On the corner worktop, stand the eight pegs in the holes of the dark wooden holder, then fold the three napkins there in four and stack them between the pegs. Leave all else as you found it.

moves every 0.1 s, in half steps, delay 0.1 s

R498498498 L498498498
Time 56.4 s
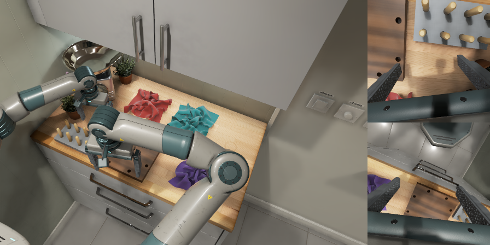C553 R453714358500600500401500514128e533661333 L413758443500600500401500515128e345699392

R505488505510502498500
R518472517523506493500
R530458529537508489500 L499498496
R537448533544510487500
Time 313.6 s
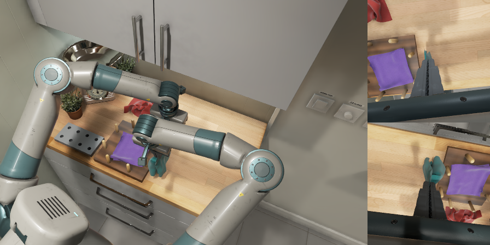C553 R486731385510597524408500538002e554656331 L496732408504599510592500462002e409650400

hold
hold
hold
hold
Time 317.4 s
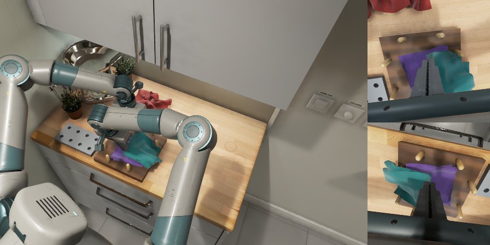C553 R450749402517597516408510537002e515664361 L460749426512599502592489463002e370662413

hold
hold
R492506502498502500500 L492506502498500500500
R483514505496502501500 L485514505496500501500
R475522509 L475522509
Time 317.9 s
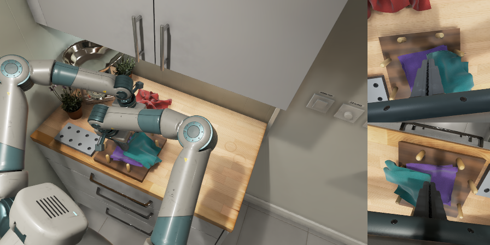C553 R450749402517597516408510537002e515664361 L460749426512599502592489463002e370662413

R472524512496500499500 L472524512496500501500
R472524514496500501500 L472524512496500501500
R472524512496500501500 L472524512494502499500
R474524511496500501500e469520516 L474524511
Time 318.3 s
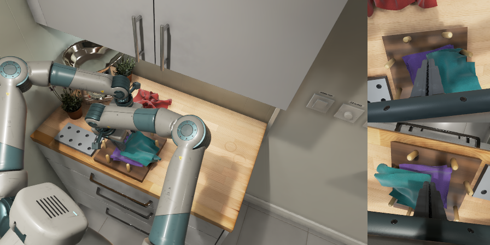C553 R446753404518598513408511538002e511668364 L455753428512599499592489464002e366665415

R474524511496500501500 L474524511494500501500
R474524511496500501500 L474524511
R475524509494500503500 L475524509494500503500
R477524509495500505500 L475524509
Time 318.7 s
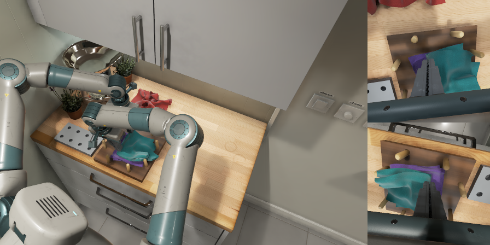C553 R441757406517598511408512538002e506670367 L451757430511599496592488464002e363669416

R477524509495500505500 L477524509495500505500
R477524509497500505500 L477524509495500505500
R477522507497500505500 L479522506495500505500
R484516503 L484516503
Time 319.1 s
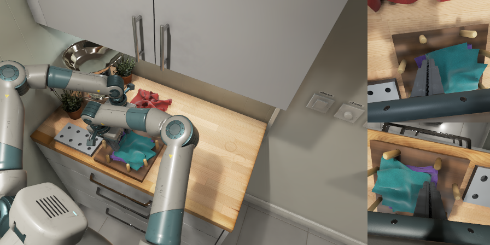C553 R438761408515599508408511537002e503675369 L447761432509599493592489464002e361672417

R492508502498500502500
hold
hold
hold
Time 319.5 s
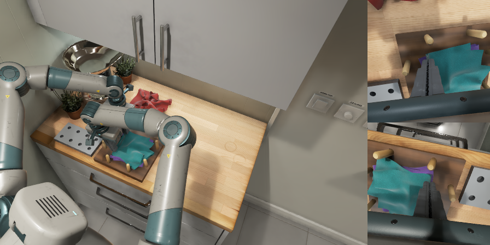C553 R435764409514599506408510537002e502677370 L445764433508599492593489464002e360673417

R513486491502500502500 L513484491502500502500
R526470485506500501500 L526470485506500501500
R539454478508500500500 L539454478509500502500
R546446473511500502500 L548446472511500502500
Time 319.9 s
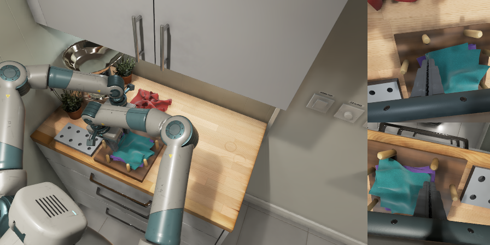C553 R437762408513599508408509537002e504676369 L447762432508599493593490464002e362672417

R550444472511498502500 L550442472511500502500e548454484
R550442472511498502500 L550442472513500502500
R550442472511498502500 L550440474513500502500
R550442472511500502500 L550440474513500502500
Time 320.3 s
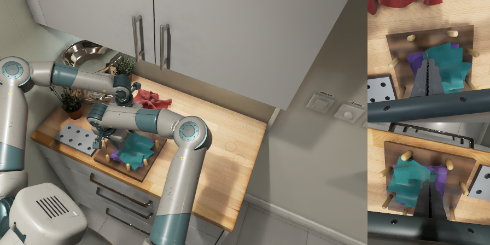C553 R445753404512598514407506537002e513669365 L455753428507600499593493463002e368665415

R550442472511500502500 L550440472511500502500
R551442472511500502500 L550442472511500502500
R551442472510500500500e554460455 L551442472511500502500
R551444472510500500500 L553444471513500502500
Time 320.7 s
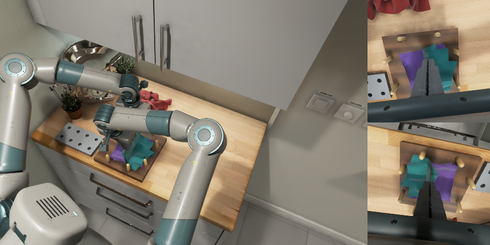C553 R453744400511597520407503537002e522663358 L462744424506600505593497463002e375658411

R555450469508500500500 L557450468511500502500
R561458466508500500500 L561460466509500502500
R568472462 L568472462
R573484459 L574484461
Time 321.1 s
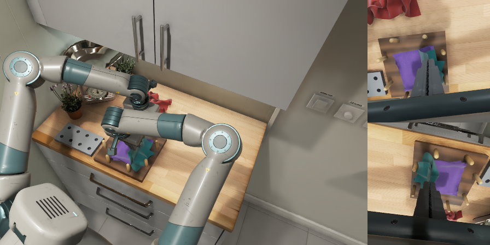C553 R461737396510596525407500537002e531657350 L471736419504599511593500463002e384652407

R575494459e572502451 L577496458502502500500
R575500459500502500500e572506451 L577502458e578498483
R575504457e572508449 L577504456
R575508457e572514449 L575506457
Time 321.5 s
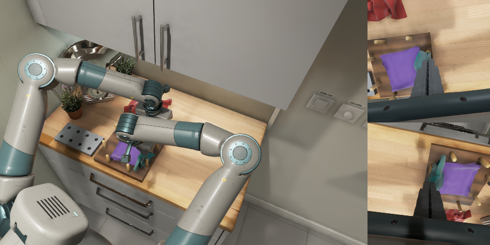C553 R473736390510596526407500537002e543656342 L483736413504599512593500462002e396650404

R573516457498502500500e570520452 L573514457500502500500
R570524460498502502500 L570522460498502500500
R562534463497502505500 L564534463496502503500
R557542466495502505500 L557542466497502505500
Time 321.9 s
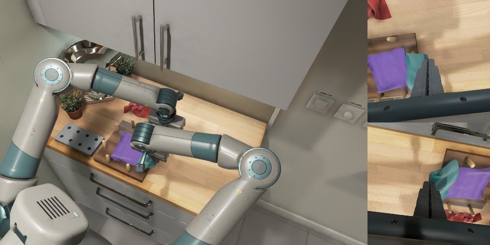C553 R485738383510596526408499538002e554659334 L495738407504599511592501462002e408651401

R551548468495502505500 L553548469497500507500
R549552470495500505500 L549550470497500507500
R547554470495500507500 L547554470497500507500
R547554468495500507500e557554460 L547554470495502507500
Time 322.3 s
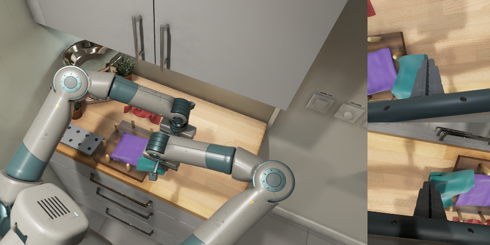C553 R494746378507597523408497539002e564666328 L504746402500600509592504461002e420656399

R547554470495502507500e555550457 L547554468495502507500
R545552471495502507500e554546453 L547552470495502507500
R544550473495500507500 L545548471497500507500
R540544476495500507500 L542544475497500507500
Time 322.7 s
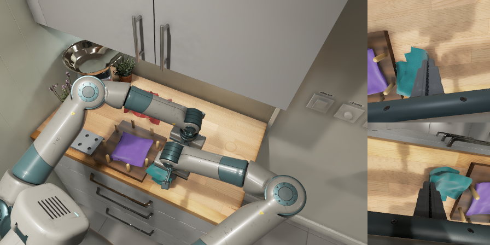C553 R502755374502598521408494539002e572673321 L512755397496600507592507460002e431663397

R540542478495500507500 L540542478497500505500
R539538480497500507500 L539540480497500505500
R539538480497500507500 L539540480497500507500
R539538480497498507500 L539538480497500507500
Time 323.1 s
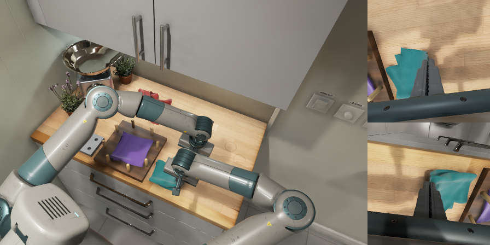C553 R508762370498598519409491539002e579681314 L519762394492600505591509460002e441670394

R539538480495498507500 L541538480495500507500
R539538480495498507500 L539536480495500507500
R537536482495500507500 L537536482495500507500
R533532483497500507500 L533532483497500507500
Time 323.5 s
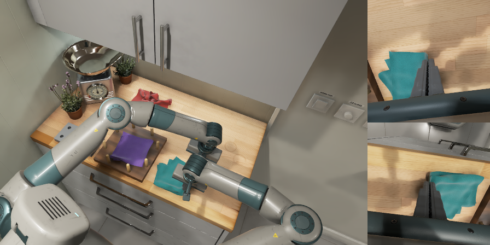C553 R515768367494598516409488539002e584688307 L526768391488599502591512460002e450678390

R524522487 L524522487
hold
hold
hold
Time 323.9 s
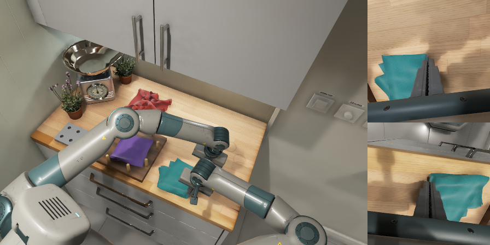C553 R519772366491598516409486539002e587692301 L530772389485599501591514460002e456684386

hold
hold
hold
R496498499 L496498499
hold
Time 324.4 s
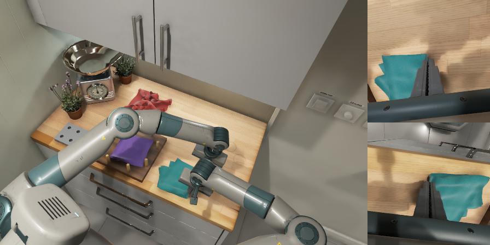C553 R519772366492598515409486539002e587692300 L530772389485599501591514460002e456685386

L494498501
hold
hold
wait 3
R498498500500500500518 L498498498500500500518
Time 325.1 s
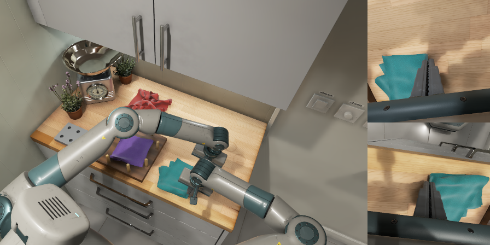C553 R519772366492598515409486539002e587692301 L529772389485599501591514460002e456684386

hold
hold
hold
R496492499e500492498 L496488499
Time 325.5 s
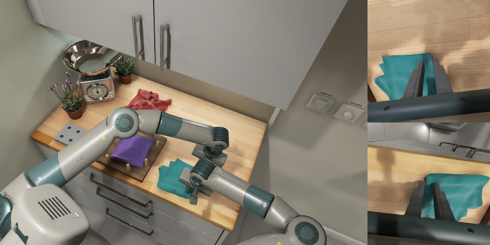C553 R519772366491598515409486539020e587692301 L529772389485599501591514460020e456685386

R496480499 L496468499
R496468499500500500503 L492446500500500500504
R498460498 L484428503500500498500
R498458498 L463424511499500496500
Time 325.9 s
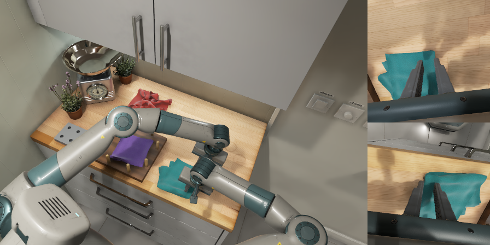C553 R519769366491598515409486539023e587691300 L529767389485599501591514460024e456683386

R496460499 L437430523498500492500
R494466501 L413438533496500491503
R494472501 L394448541496500489500e381434568
R494480501500500498503 L385454545496500489500
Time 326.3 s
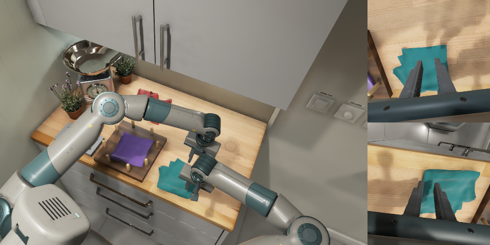C553 R518763366491598516409486539023e587688299 L520756393489599501591510460027e446673391

R496486501 L380456544496500489500
R496488501500500498500 L382458542496502489503
R496488501500500498500 L387464538496506489500
R494486503499500496500 L402470531496516491500
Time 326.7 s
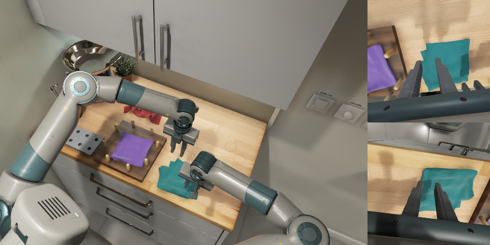C553 R518761366492599515409487539026e586686300 L502750401496600499591503459030e424663402

R494486503 L421480524497528496500
R495488505497500496504 L440484516498538498500
R495490505 L449488512500544500500
R494492511497500496500 L453490511500548500500
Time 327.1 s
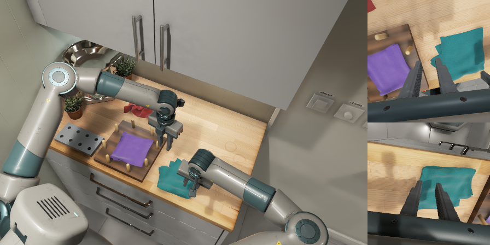C553 R518759367494599514409488539030e585685301 L490747404499600498584499446030e408661408

R492494522495500497500e484486534 L453492511500548500500
R492498534493500495500 L451492512500548500500
R493502548491500496500 L451492512500548500500
R493504558489500494500 L451492510500548500500
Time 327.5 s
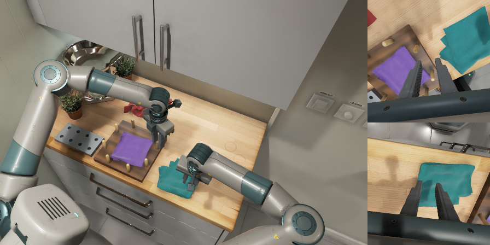C553 R517759371495599512408491539030e583683305 L483745407499600498567500426030e401662411

R492506563489500494500 L453492509500548500500e458508514
R492506565489500494503 L453494509502548500500e458508512
R490506565489500494500 L453492509502548500500e456508513
R488508564489500496500 L453492507500548500500e456512513
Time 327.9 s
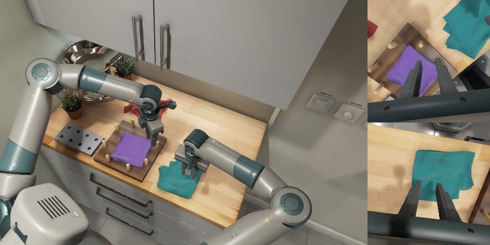C553 R516760381498600505408496540033e578682317 L476745408499600499545500411030e393663413

R484510562 L453492509500548500500
R482512563495500497500 L453492509500548498500
R477514560 L453494509500548498500
R474514556 L453492509500548500500
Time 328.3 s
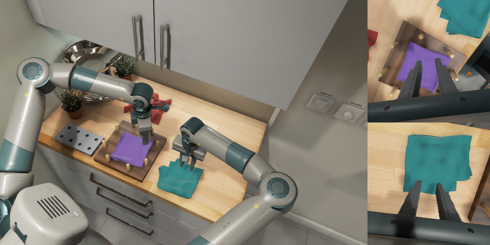C553 R514762391500600500408500540033e572682327 L469744410499600500520500402030e386665415

R470514555 L453492509500548500500
R472514552 L457492508500548500500
R473514550e464510546 L459494508500544500500
R479512539e470508536 L464494505500538500500
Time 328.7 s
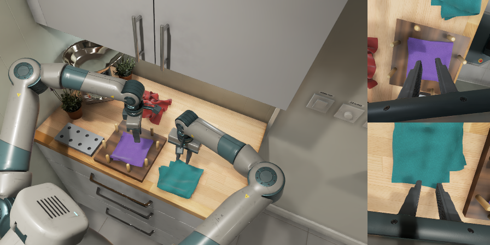C553 R510764400500600499408500540033e566684336 L462743412500600500494500400030e378667416

R487506525 L470494504502530500500
L480496502500522500500
hold
L496498499
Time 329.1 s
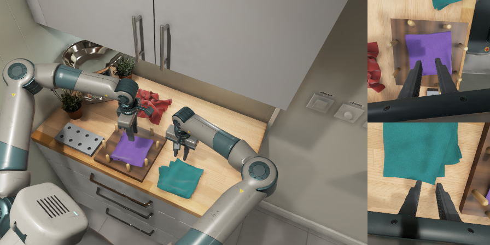C553 R508766404500600500408500540033e563684340 L457742413500600500478500403030e373669417

hold
hold
R498516498
R498534498
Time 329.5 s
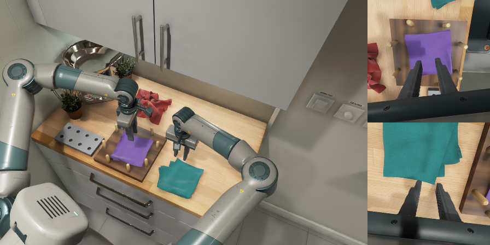C553 R508766404500600500408500540033e563684340 L457742413500600500476500403030e372669417

R498544498500502502500
R498542498
R497532496
R497524496
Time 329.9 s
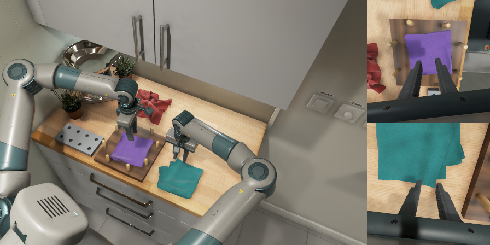C553 R508772404499600500409500540033e563688341 L457742413500600500476500403030e372669417

R499520496
R500516498
R500510498
hold
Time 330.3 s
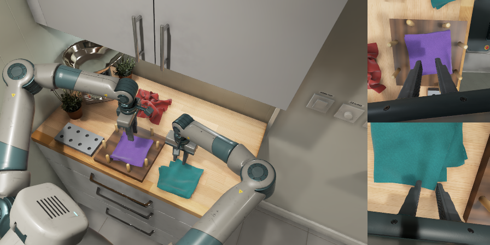C553 R508776404499600500409499541033e563690342 L457742413500600500476500403030e372669417

R500502498502500500497
R500502498502500500509
hold
R500502498500500500500
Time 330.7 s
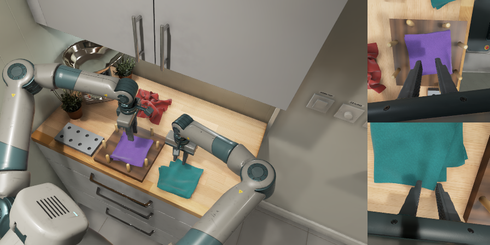C553 R507776404500600500409499541032e563690342 L457742413500600500476500403030e372669417

hold
hold
hold
R500502498500500500493
hold
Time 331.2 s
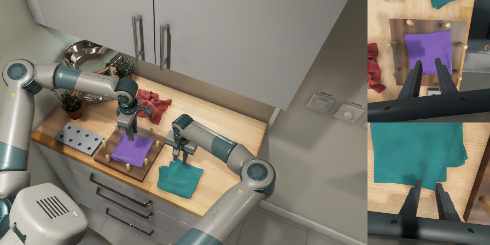C553 R507776404500600500409500541032e563690342 L457742413500600500476500403030e372669417

hold
hold
R500502498500500500493
hold
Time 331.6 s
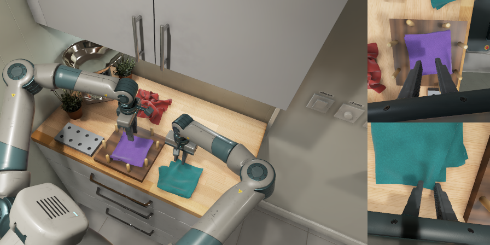C553 R508776404500600500409500541018e563690342 L457742413500600500476500403030e372669417

hold
hold
R500502498502500500491
hold
hold
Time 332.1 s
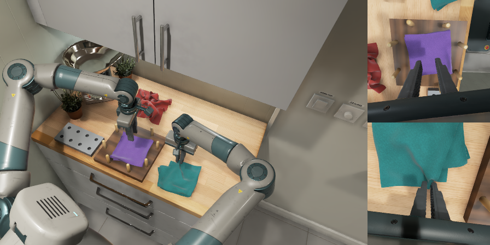C553 R508776404500600500409500541009e563690342 L457742413500600500476500403030e372669417

hold
hold
R500502498500500500495
hold
hold
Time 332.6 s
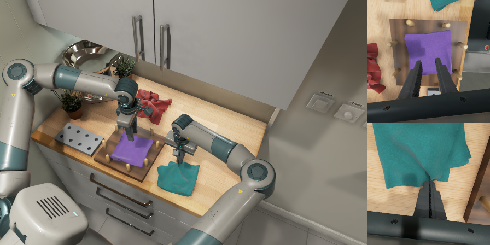C553 R508776404500600500409500541002e563690342 L457742413500600500476500403030e372669417

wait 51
R509490494
R520476488
R533460483
R539448478e524476465
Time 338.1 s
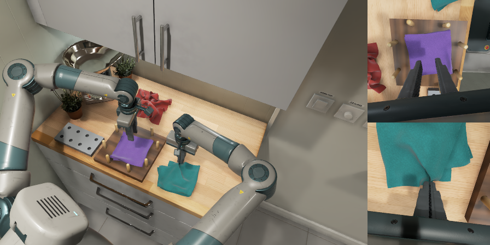C553 R509774403500600500409500541002e564690341 L457742413500600500476500403030e372669417

R540446478e523472463
R540444476e523472461
R542446477e523476461
R542446477e523480461
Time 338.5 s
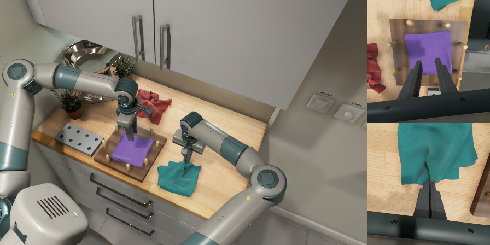C553 R516766400500600501409500541002e568685335 L457742413500600500476500403030e372669417

R542446477e521478461
R542446477
R540444478
R540446478
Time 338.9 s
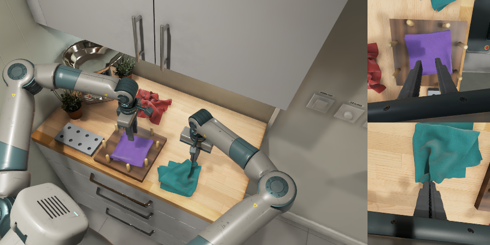C553 R523758397500600501409500541002e571682328 L457742413500600500476500403030e372669417

R542444477
R542448477
R546454475500500502500
R550468474
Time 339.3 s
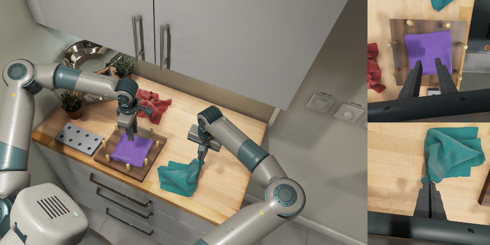C553 R530749394500600501409500541002e574679322 L457742413500600500476500403030e372669417

R551492472501500504500
R550516474501500504500
R548532474501500506500e529528460
R546542477503500506500
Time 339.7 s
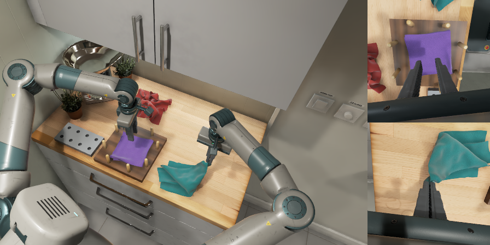C553 R538748390498600501409497541002e579680314 L457742413500600500476500403030e372669417

R546544477503500506500
R546544477503500506500
R546544477503500506500
R544544477503500506500
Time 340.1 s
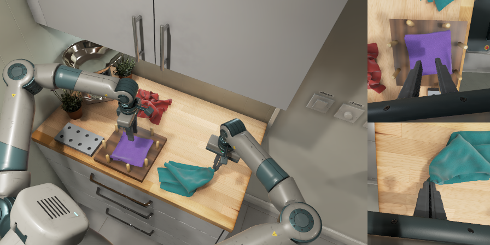C553 R545755386494600503409494541002e583685307 L457742413500600500476500403030e372669417

R546544477503500506500
R544544477503500506500
R544544477503500506500
R544544477503500506500
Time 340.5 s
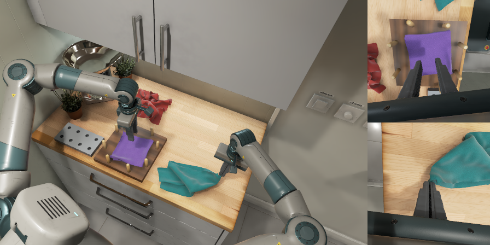C553 R553763383491599504409490541002e587691300 L457742413500600500476500403030e372669417

R544542477e514528467
R543540479500500500500e509520476
R539536480496500489500e502506498
R533530483489500478500
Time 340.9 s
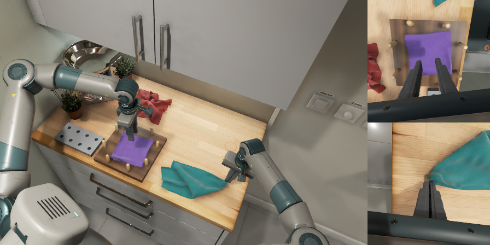C553 R560770379489599505409488540002e590695294 L457742413500600500476500403030e372669417

R520518488489500478500
hold
R503502495
hold
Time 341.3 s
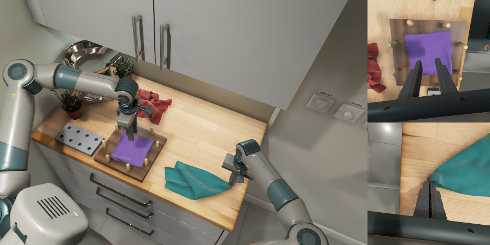C553 R564773378499600500409499541002e589695296 L457742413500600500476500403030e372669417

R500498498
hold
L500498498
R498496498500512500500 L513500495
R498496498500526500500 L531500490502504500500
